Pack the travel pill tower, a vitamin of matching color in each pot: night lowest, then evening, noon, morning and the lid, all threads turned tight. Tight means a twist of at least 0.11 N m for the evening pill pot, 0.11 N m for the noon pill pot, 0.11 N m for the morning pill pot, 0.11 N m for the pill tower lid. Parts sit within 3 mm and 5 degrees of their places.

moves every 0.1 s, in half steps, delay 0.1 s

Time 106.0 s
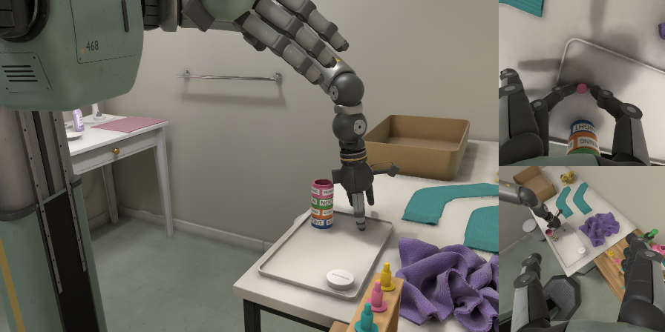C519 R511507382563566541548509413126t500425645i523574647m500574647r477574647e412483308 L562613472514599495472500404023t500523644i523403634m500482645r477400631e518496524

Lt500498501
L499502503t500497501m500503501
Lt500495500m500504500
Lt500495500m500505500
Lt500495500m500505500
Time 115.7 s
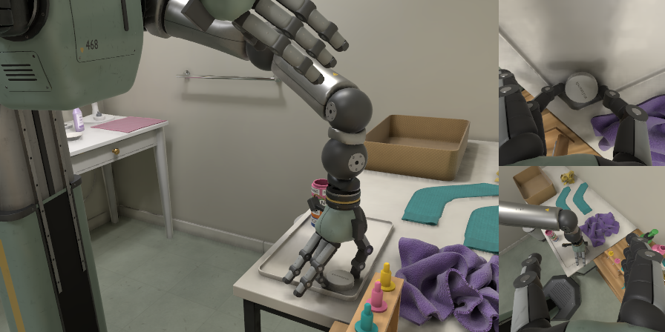C519 R511507382563566541548509413126t500425645i523574647m500574647r477574647e412483308 L537613415500600500592500539049t500533645i523400631m500467647r477397629e509511476

L498496505500496500500t500487496i500501500m500522494r500504503
L499482513500478500500t500477493i500503503m500535487r500506505
L498464524500454500500t500474491i500506505m500539484r500506505
L499436543500426500500t500473491i500506504m500539484r500506505
L499414560498404501500i500506504r500506505e533478582
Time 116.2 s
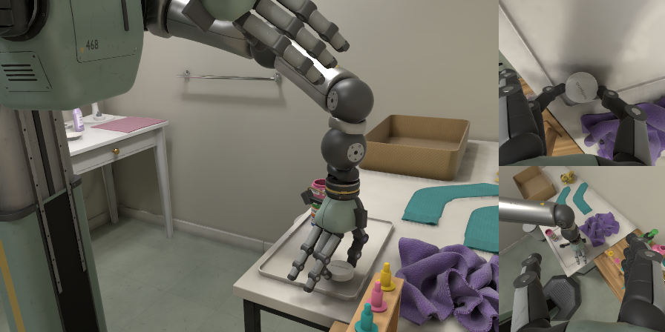C519 R511507382562566541548509413126t500425645i523574647m500574647r477574647e412483308 L537606420500600500574500567045t500532644i523406636m500469646r477403634e512509484

L502402578498396501500i500505503r500507505e535456594
L502404589498396501500i500507504r500507505e530430598
L499418594499396503500i500507504r500507504e522412592
L496438598500394504500i500507504r500507504e514410582
L498464597500394504500i500506503e504420580
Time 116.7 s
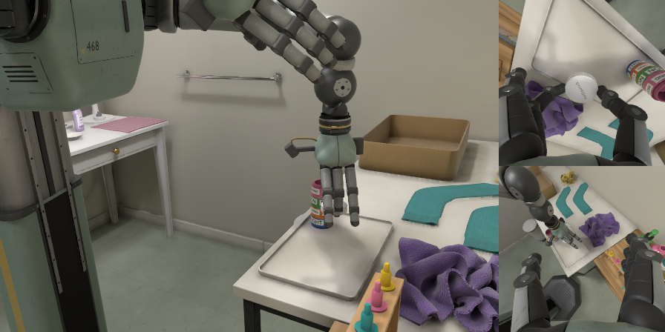C519 R511506382562566541548509413126t500425645i523574647m500574647r477574647e412483308 L538583443501600500485500599045t500531644i523415642m500469646r477413641e519490511

L498486597499394503500i500505503r500506503e494432575
L499496599499392503500e489452573
L500500596499394503500i500504501r500505502e485488580
L501502587499392503500i500501500r500504502e483514575
L500506573499396503500e483522564
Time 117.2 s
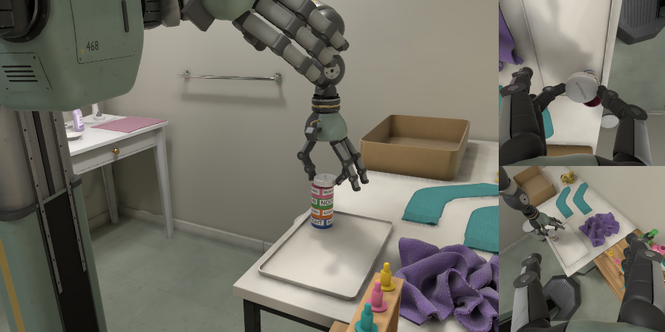C519 R511507382562566541548509413126t500425645i523574647m500574647r477574647e412483308 L538582469500600500408500539045t500531644i523422645m500469646r477420644e516482533

L500506551501414502500i500501500r500502501e488520543
L499508530500436500500e494512524
L499506513500466500500e496510508
L500502504e500506500
Le503500497
